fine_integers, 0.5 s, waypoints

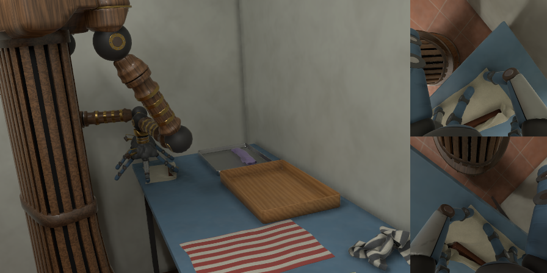R 376 165 18, 0 0 -100, 48 88 0, 38, tips 0 -28 179, 146 0 157, 0 29 179, -145 0 159. L 463 324 18, 0 0 -100, 37 93 0, 37, tips 0 28 179, 146 0 157, 0 -28 179, -146 0 158. Base. Camera -579 -1548 725, 59 76 -26, 77 -63 -8
37629,16502,1832,-7846,-30413,7,3754,0,-2842,17871,14610,-10,15716,-28,2873,17855,-14473,32,15879,46341,32409,1823,-5981,-30825,-36,3689,0,2817,17857,14649,3,15701,1,-2832,17871,-14572,-1,15789,0,0,0

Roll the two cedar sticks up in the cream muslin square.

37748,16677,1665,-7851,-30415,-40,2435,0,-2091,17852,14578,-11,15667,-32,2202,17868,-14751,33,15665,46318,32283,1624,-5992,-30815,-28,2382,0,2131,17833,14639,3,15712,12,-2110,17876,-14593,-1,15775,-27,-12,6
